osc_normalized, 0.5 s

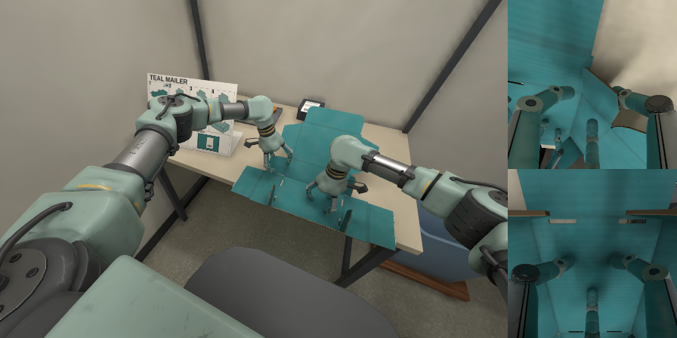R 547 -22 17, 0 0 -100, -88 48 0, 56, tips 0 -36 147, 31 18 146, -31 18 146. L 629 177 50, 7 -33 -94, 69 70 -19, 56, tips 0 36 147, 31 -18 147, -31 -18 146. Base. Camera 95 35 593, 62 29 -73, 42 -91 0

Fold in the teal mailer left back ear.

[0.000, 0.000, 0.000, 0.000, 0.000, 0.000, 0.09, 0.000, 0.000, 0.000, 0.000, 0.000, 0.000, -0.003, 0.006, -0.004, -0.083, -0.435, 0.067, 0.260, 0.082, 0.180, 0.23, 0.000, -0.007, 0.002, 0.000, 0.000, 0.000, 0.000, 0.000, 0.000, 0.000, 0.000, 0.000]
